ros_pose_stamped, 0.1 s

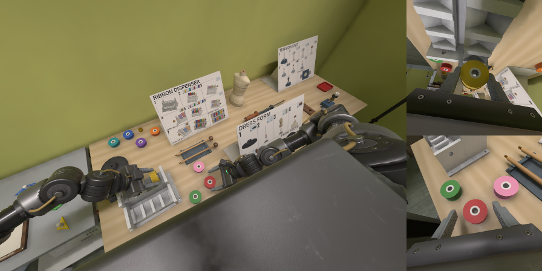R 286 -163 45, 24 68 -69, 94 -33 0, 78. L 389 76 125, 11 -62 -77, 99 6 9, 57. Base. Camera 114 -31 737, 51 -25 -83, -44 -90 0
right_pose: {position: {x: 0.2863, y: -0.1626, z: 0.0449}, orientation: {x: -0.750, y: -0.533, z: -0.318, w: 0.227}}
right_gripper: {position: 0.0778}
left_pose: {position: {x: 0.3888, y: 0.0757, z: 0.1249}, orientation: {x: 0.655, y: 0.677, z: -0.196, w: 0.273}}
left_gripper: {position: 0.0568}
base: {forward: 0.0000, left: 0.0000, turn_left: 0.000}

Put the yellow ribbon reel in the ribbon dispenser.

right_pose: {position: {x: 0.2864, y: -0.1605, z: 0.0347}, orientation: {x: -0.750, y: -0.533, z: -0.318, w: 0.227}}
left_pose: {position: {x: 0.3885, y: 0.0748, z: 0.1118}, orientation: {x: 0.655, y: 0.677, z: -0.196, w: 0.273}}
left_gripper: {position: 0.0457}
